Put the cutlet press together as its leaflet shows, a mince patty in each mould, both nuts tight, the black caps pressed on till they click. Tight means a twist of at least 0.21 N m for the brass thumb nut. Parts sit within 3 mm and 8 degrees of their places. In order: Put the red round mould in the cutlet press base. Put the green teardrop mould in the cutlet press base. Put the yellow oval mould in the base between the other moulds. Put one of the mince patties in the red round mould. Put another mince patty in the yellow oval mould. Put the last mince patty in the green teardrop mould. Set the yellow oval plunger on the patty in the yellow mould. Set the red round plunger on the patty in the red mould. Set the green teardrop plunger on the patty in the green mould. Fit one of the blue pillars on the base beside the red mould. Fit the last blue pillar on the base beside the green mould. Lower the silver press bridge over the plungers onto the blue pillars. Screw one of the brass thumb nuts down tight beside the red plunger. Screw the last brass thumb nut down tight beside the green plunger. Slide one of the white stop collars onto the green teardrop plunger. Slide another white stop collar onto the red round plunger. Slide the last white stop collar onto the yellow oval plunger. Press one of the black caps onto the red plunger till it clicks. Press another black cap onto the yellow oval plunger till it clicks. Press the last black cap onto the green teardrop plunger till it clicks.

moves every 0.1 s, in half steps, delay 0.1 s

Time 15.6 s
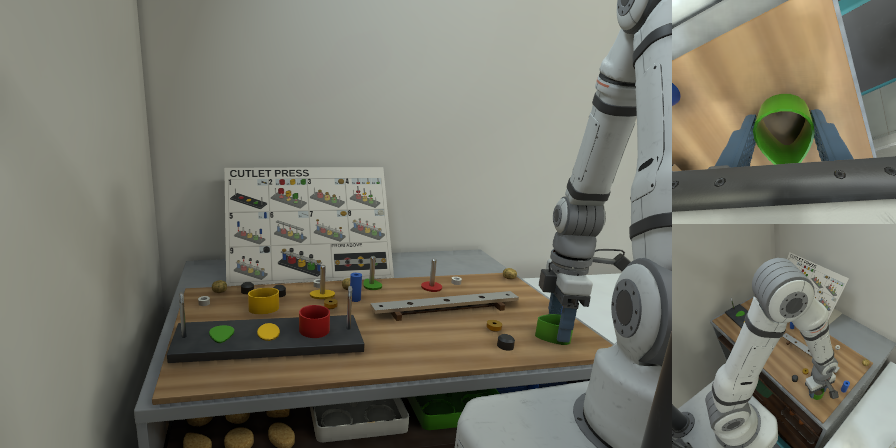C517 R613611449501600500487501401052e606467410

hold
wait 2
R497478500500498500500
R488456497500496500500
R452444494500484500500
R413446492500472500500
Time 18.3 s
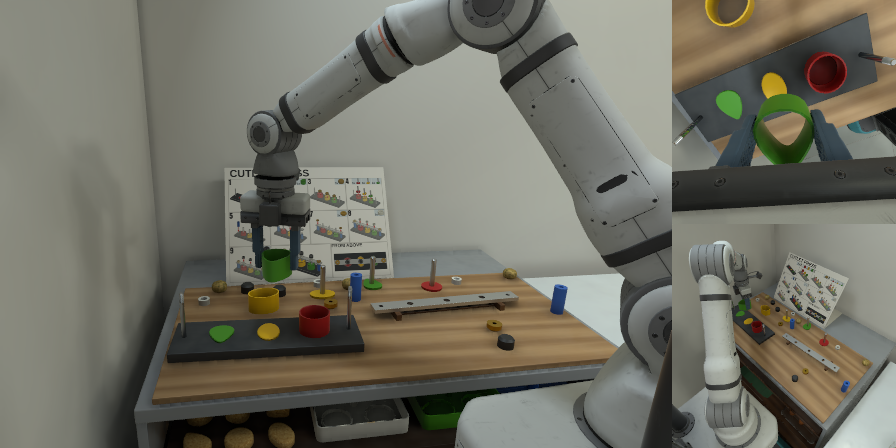C517 R471577438502600500600498495052e544478396

R390552492500464503500
R418572496500472503500
R453576499
R480562500501494502500
R498534501
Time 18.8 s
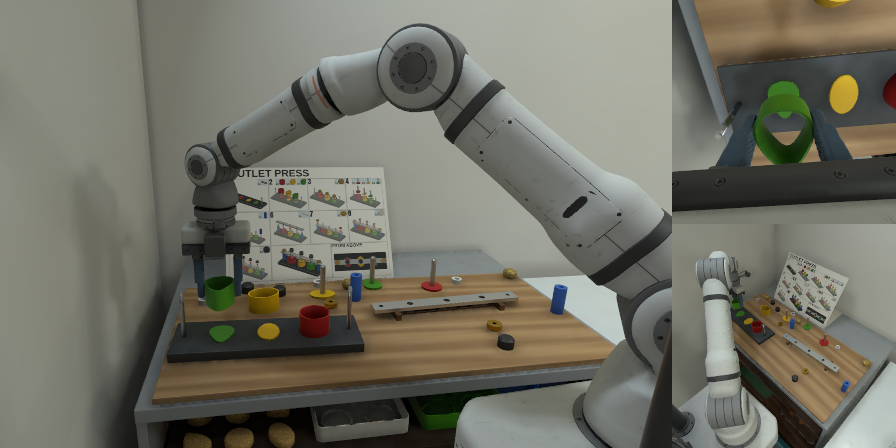C517 R452592436501600500599499515052e529493398

R503512500500500500500
hold
hold
R500520500500504500500
R500542500498508501500
R500550500498508501500
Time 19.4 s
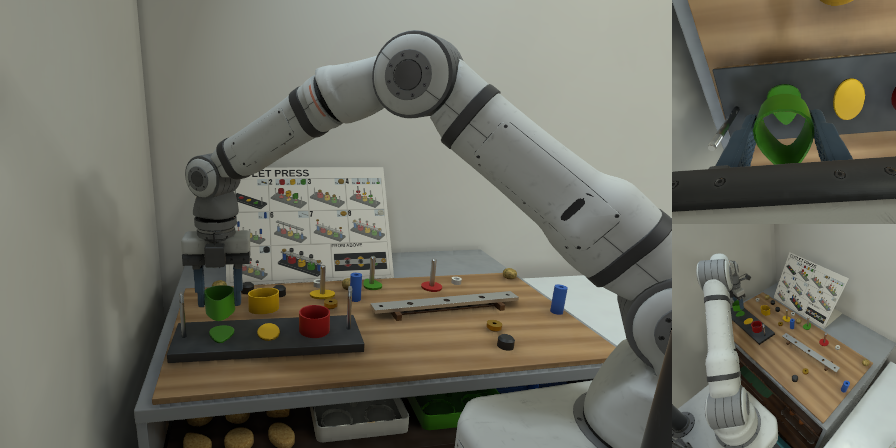C517 R453596436501600500599499514052e527495399

R500542503
R501530502
R500522500
R500510500
hold
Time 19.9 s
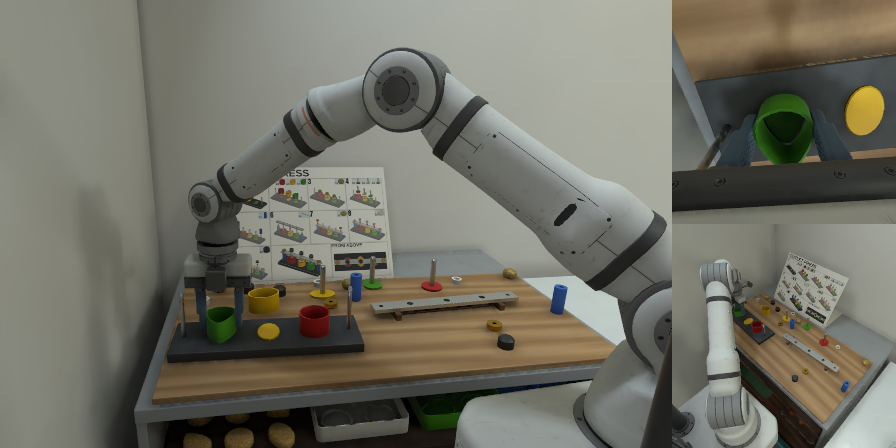C517 R453606437500600500599500511052e525499401

hold
R500500500500502500512
hold
R500500500500500500500
hold
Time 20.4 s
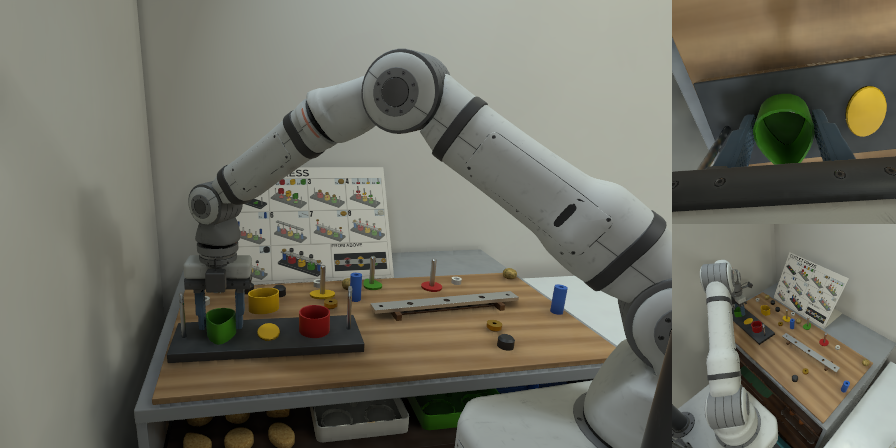C517 R453607437500600500599500510059e525499401

hold
hold
R500490500
R500472500
R500444500500502500500
R502420503500504500500
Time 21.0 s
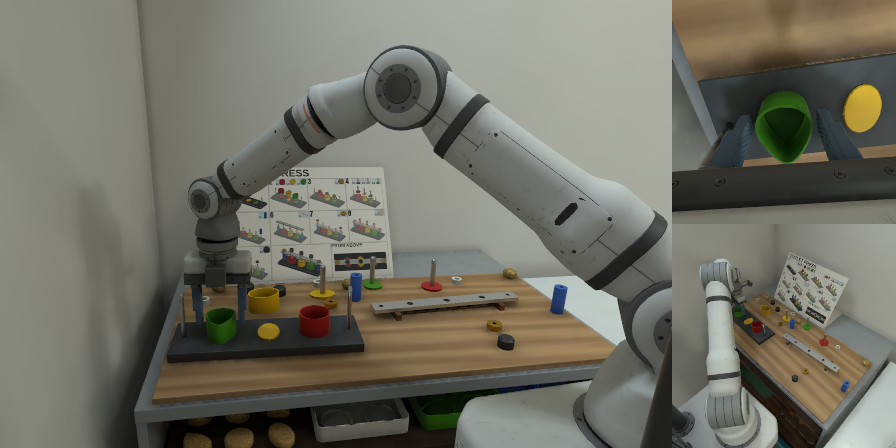C517 R453603437500600500599500510064e525498401

R508424517500520500500
R518454542500546500500
R522484561500566500500
R525498567500574500500
R525502564500574500500
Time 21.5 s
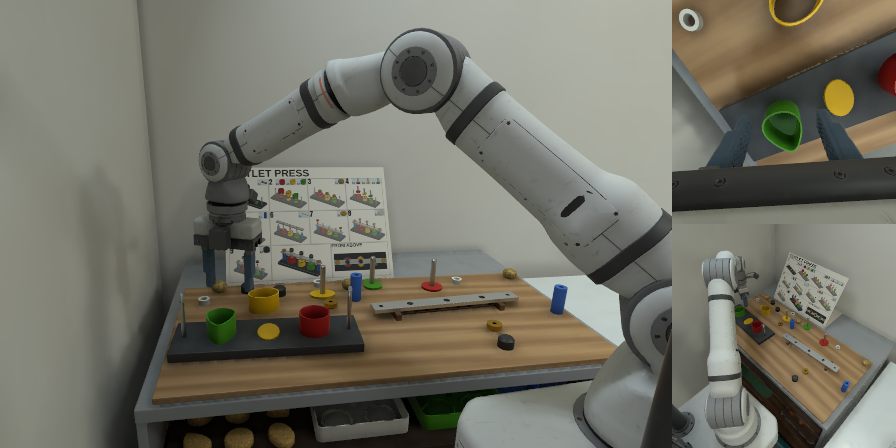C517 R456590446500600500597500475064e530493402

R525506564500574500500
R523508566500574500500
R523512566500572500500
R522516561500570500500
R523522558500566500500
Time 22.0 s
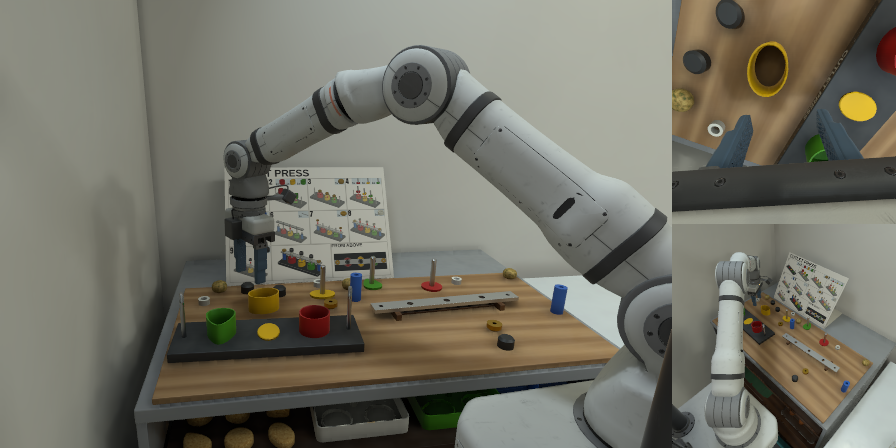C517 R463593464500600500555500417064e533499413

R519530546500552500500
R511536530500532500500
R504530512500516500500
R501516504
hold
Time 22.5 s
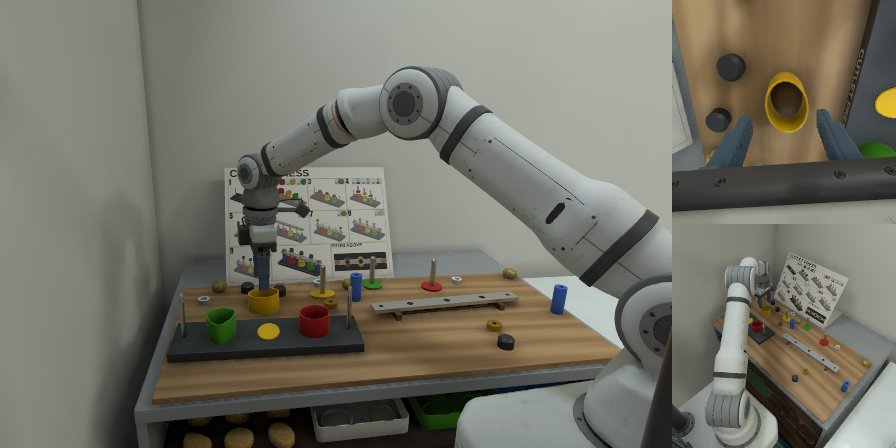C517 R466600472500600499530499405064e532504418

hold
hold
R503512495502492499500
R507526492502488499500
R506536495500490500500
R502536499
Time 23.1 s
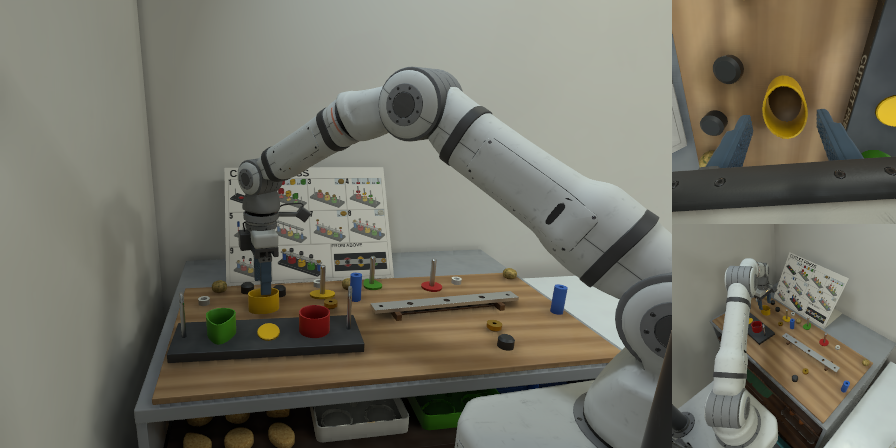C517 R466603471501600500535500406064e532504418

R500534500
R500528500500500500473
R500518500
hold
R500500500
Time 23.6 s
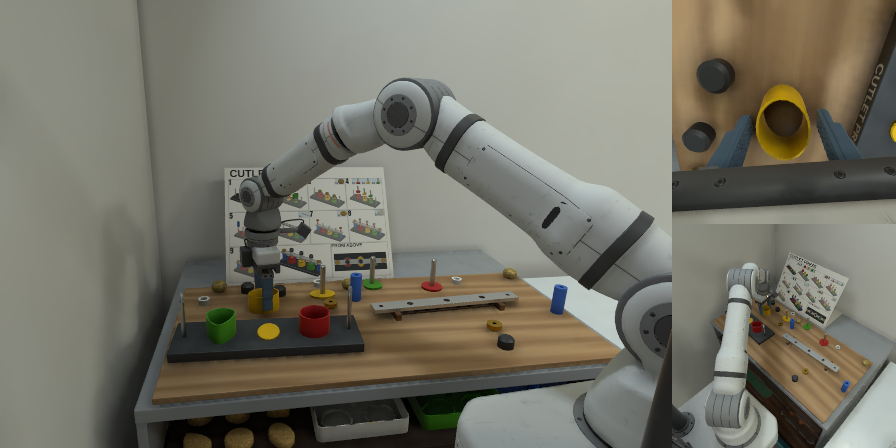C517 R467611471501600500536499407063e531507419

hold
R500500500
hold
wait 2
R500482497500498500500
R501464492500492500500
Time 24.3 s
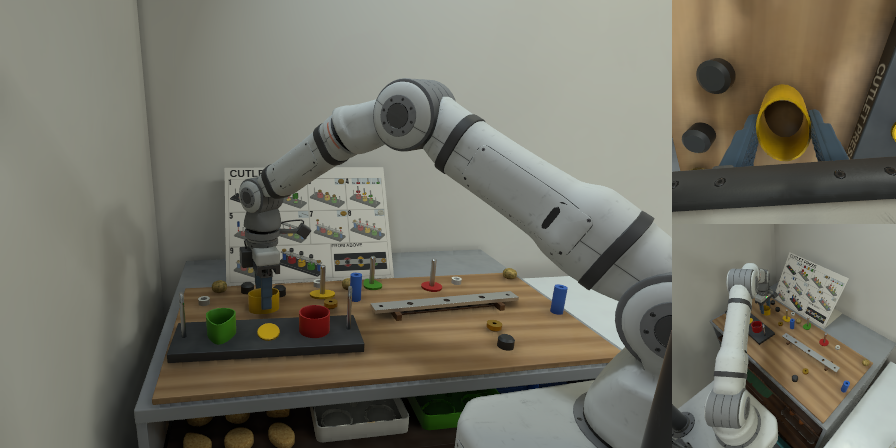C517 R467611471500600500536500407047e531507419

R506456475500472500500
R511460456500450500500
R512464445500436500500
R514466440500430500500
R515470438499426498500
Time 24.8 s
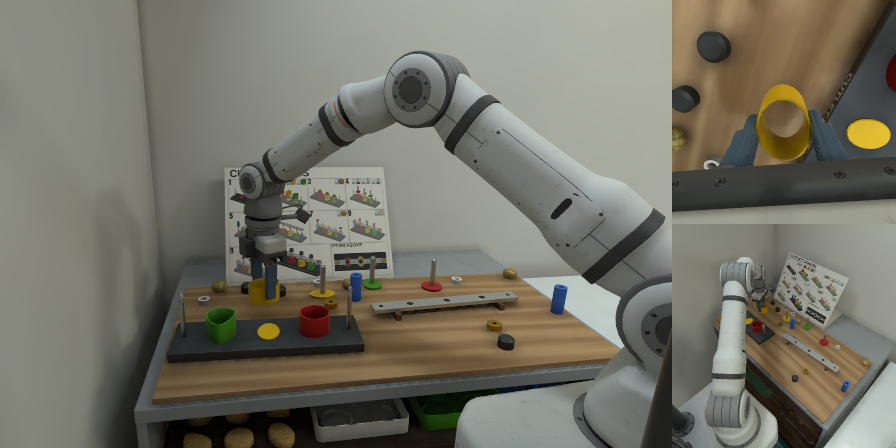C517 R468601463500600500563500423047e534497413

R513472436499426498500
R515474438500426500500
R515476438500428500500
R514480443499432498500
R511486449499438498500
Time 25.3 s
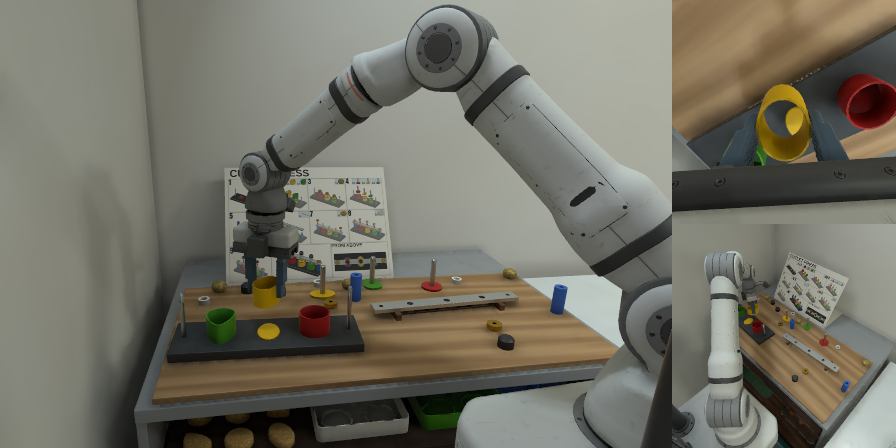C517 R472594447500600500598500479047e539486403

R508498461500454500500
R506506472500470500500
R503506488500484500500
hold
hold
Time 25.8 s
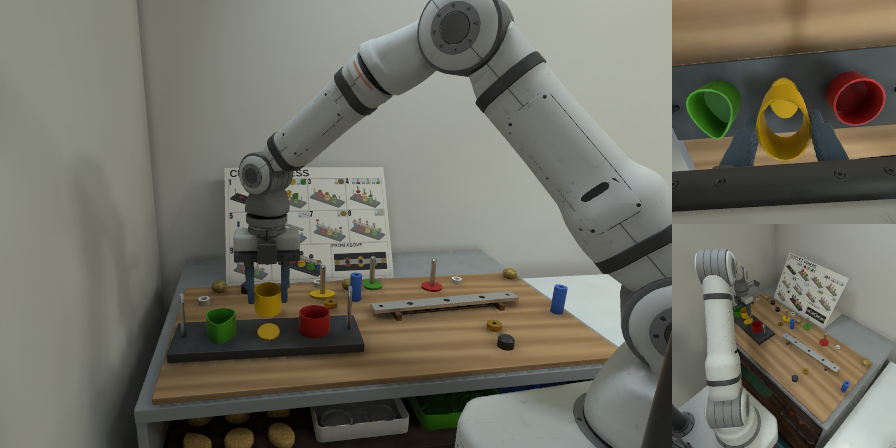C517 R474593438500600500599500516047e541482398

R501522502
R501546502
R500554500
R500546500500502500500
R500532500
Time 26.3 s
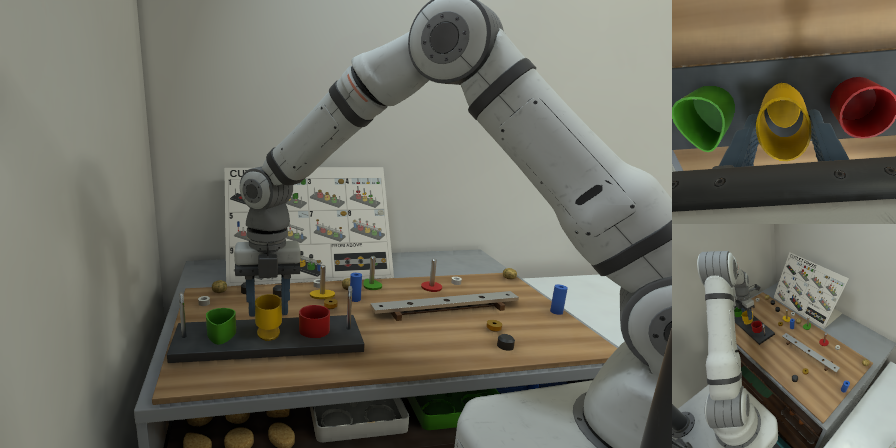C517 R474601438500600500599500516047e538485400

R500522500
R500510500
hold
hold
R501504502500500500513
hold
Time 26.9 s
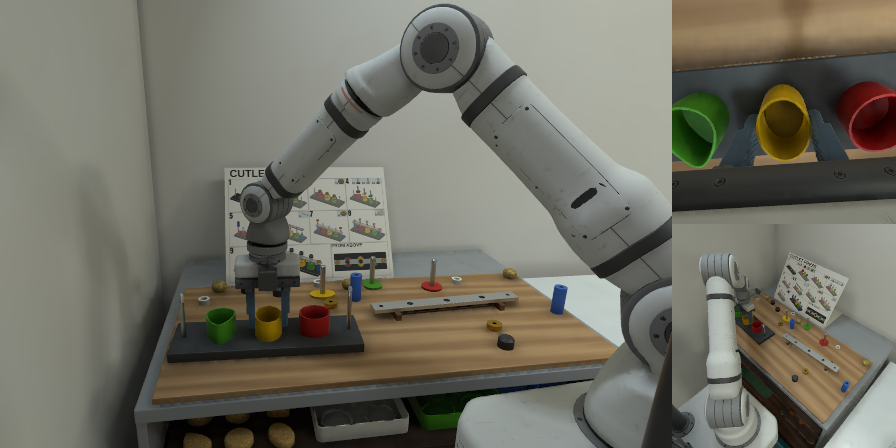C517 R474606438500600500599500515047e536487401

hold
R500500500
hold
hold
R500488500
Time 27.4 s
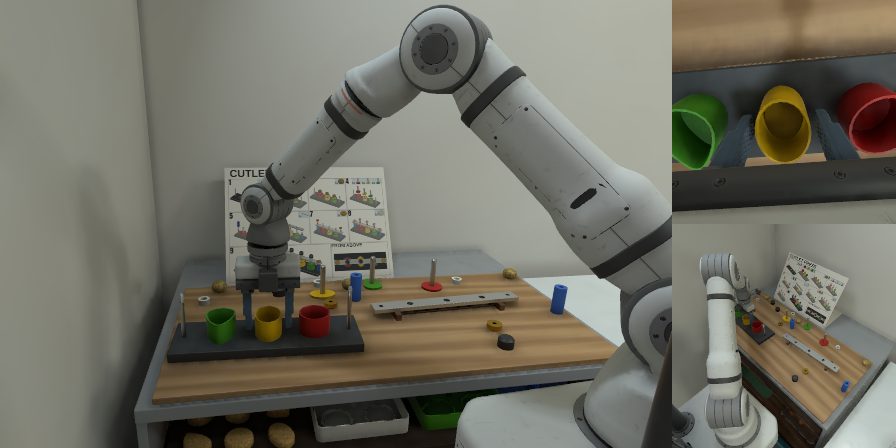C517 R474606438500600500599500515060e536487401

R502468499
R502438499
R504412502
R528410516500508500490
R568432538500522500500
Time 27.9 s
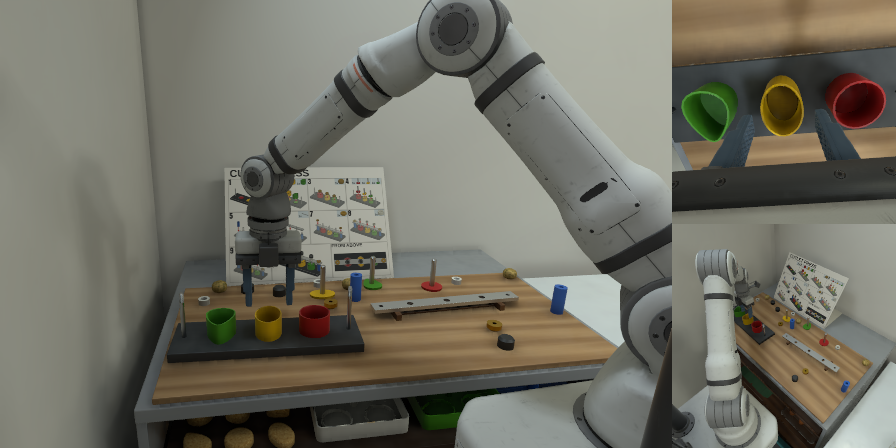C517 R475592438500600500599500515060e541482399

R598460558500532500500
R612482565500534500500
R613494566499536498500
R613498566499536498500
R614502568502536499500
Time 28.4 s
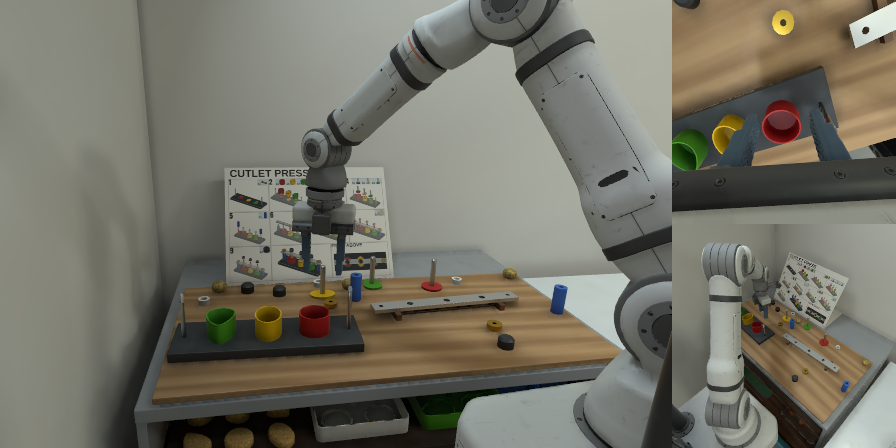C517 R501584454500600499599500486050e557473401

R615504565502536499500
R615506565502536499500
R613506566502536499500
R614508568500536500500
R613508566499536498500
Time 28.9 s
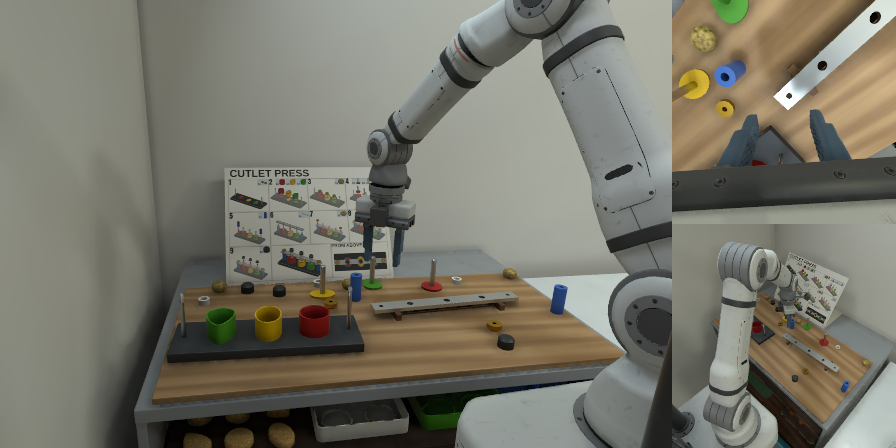C517 R531585471500600500589500455050e570470407

R613510566500536497500
R613512566502536499500
R613512566502536499500
R613512566502536499500
R611512568502536499500
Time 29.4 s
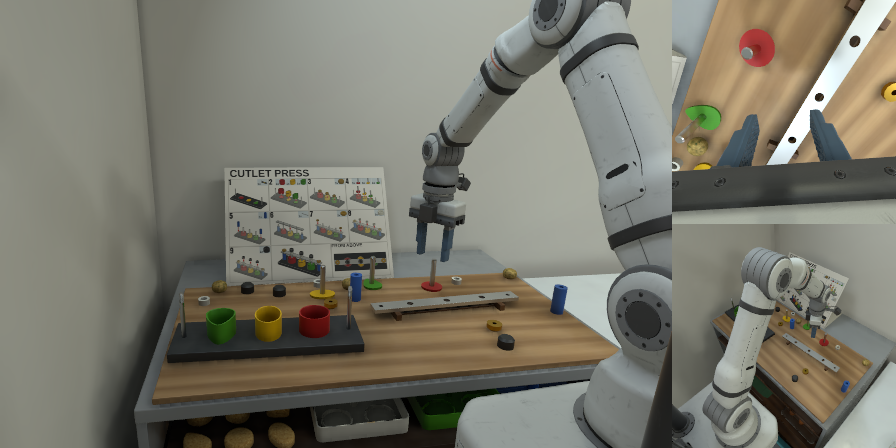C517 R563589490500600500567500426050e584473419

R613514566500536500500
R613514566500534500500
R613516566502534499500
R612518565500536497500
R612520565500536497500
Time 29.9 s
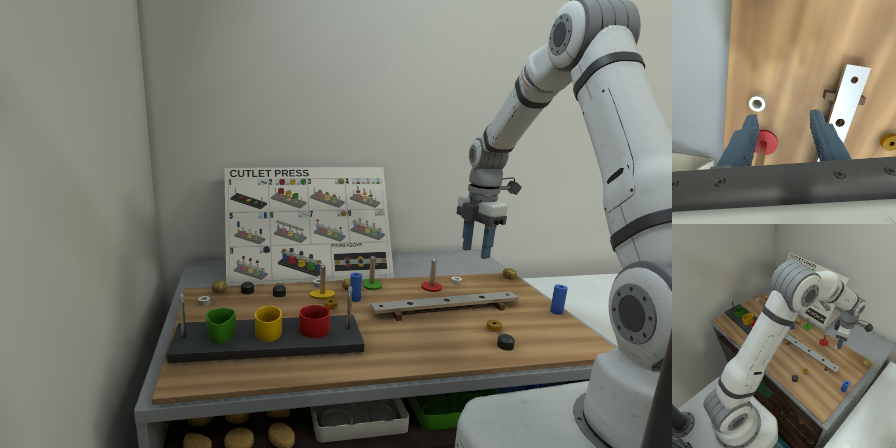C517 R590592506500600500543500410050e594478428

R607522566502534499500
R601526561502532499500
R580530547500526500500
R552534531500516500500
R525528516502508499500
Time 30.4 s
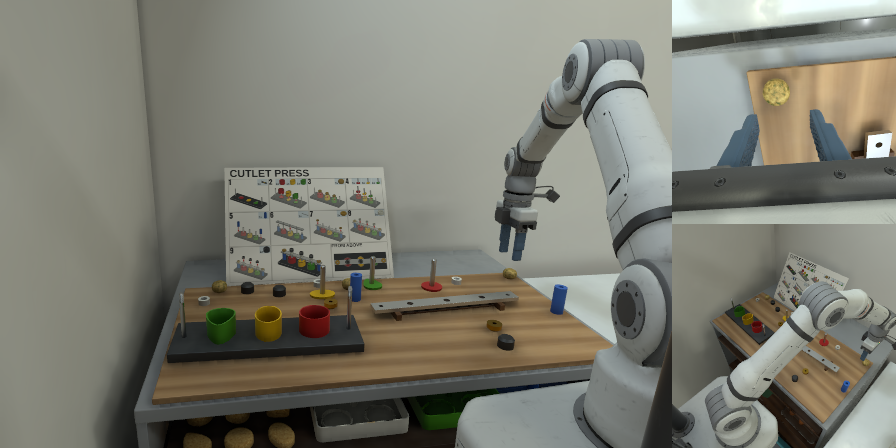C517 R615599521500600499517499401050e606490440

hold
hold
hold
R500500500
R500504500
R498520501
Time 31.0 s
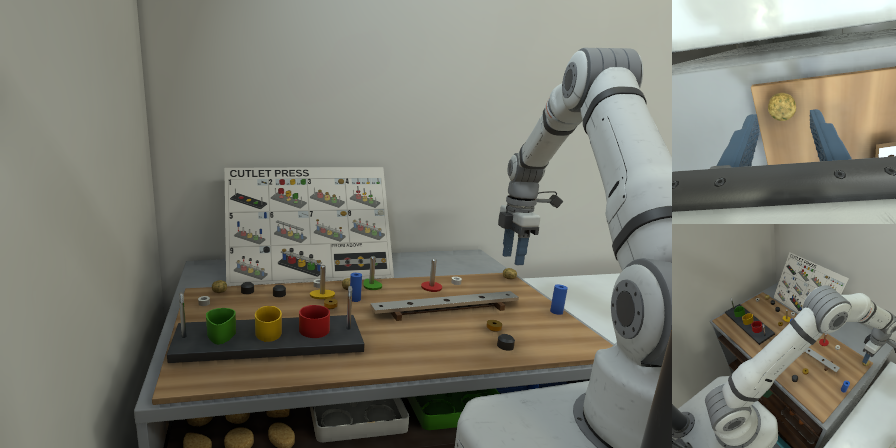C517 R617602522500600500515500401050e608493443

R497536502
R497542502
R500536503500498500479
R500522500
R500508500
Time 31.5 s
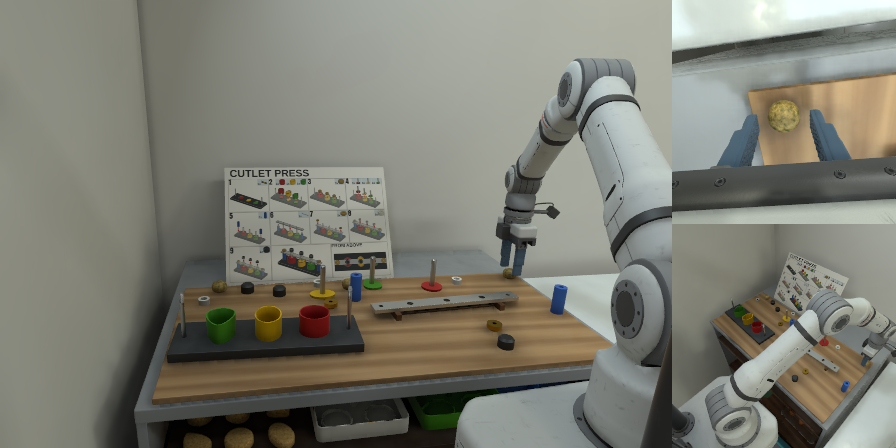C517 R616610522500600500515500401050e608497446

hold
hold
hold
hold
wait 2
R496482495
